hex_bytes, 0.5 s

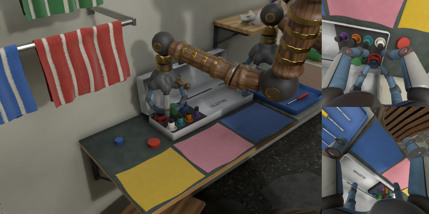R 391 590 1128, 0 100 0, -80 0 -61, 195, tips 0 -110 179, 109 0 179, 0 109 179, -109 0 179. L -5 648 1067, 1 100 8, 3 8 -100, 57, tips 0 38 178, 38 0 178, 0 -38 179, -38 0 179. Base. Camera 1541, -2 52 86, 100 5 0

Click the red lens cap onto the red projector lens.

7FF8058008008008000008008008008008008008008008008008008005ABBBC84E7C57A09B7B5F800800800800800800800800800800800800800800800
